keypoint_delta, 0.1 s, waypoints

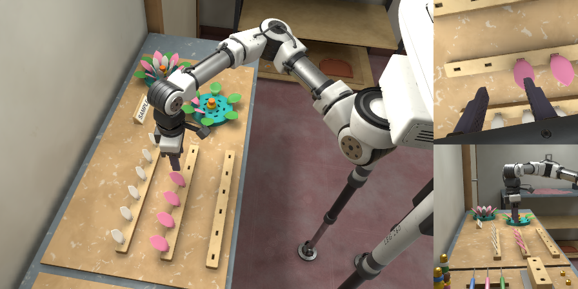R -77 739 562, 7 100 0, -7 1 -100, 50. Base. Camera 1652, 3 77 64, 100 -4 0

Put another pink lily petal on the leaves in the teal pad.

R493519470505501498493500499 B500500500
